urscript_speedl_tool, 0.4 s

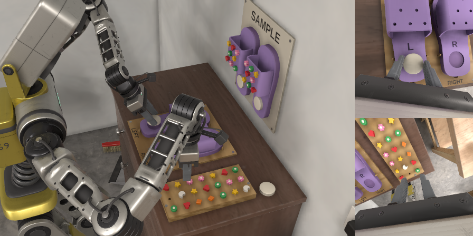R 23 769 691, 0 100 0, 7 0 -100, 30. L -84 879 1041, 52 85 1, 3 0 -100, 45. Base. Camera 920, 0 65 76, 100 0 0

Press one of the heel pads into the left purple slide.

speedl(in_tool([0.000, 0.000, 0.000, 0.00, 0.00, 0.00]), a=5) # right
rq_move(185) # right
speedl(in_tool([-0.029, 0.000, 0.053, 0.00, 0.00, 0.00]), a=5) # left
rq_move(174) # left
set_base([0.000, 0.000, 0.000])
